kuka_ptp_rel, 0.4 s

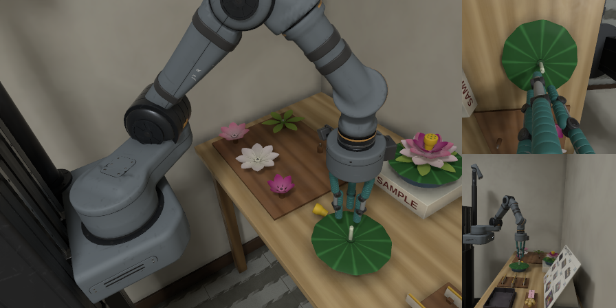R joints -34 74 37 107 -7 42 -3, 478 -137 114, 2 3 -100, -77 -64 -3, 28. Torso joints 750. Base. Camera 107 -494 699, 27 73 -62, 88 -45 -15

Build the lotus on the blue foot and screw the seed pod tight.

PTP_REL {A1 -9.18, A2 7.28, A3 -0.89, A4 4.36, A5 27.40, A6 -0.62, A7 -29.02}
GRIP(40.9)
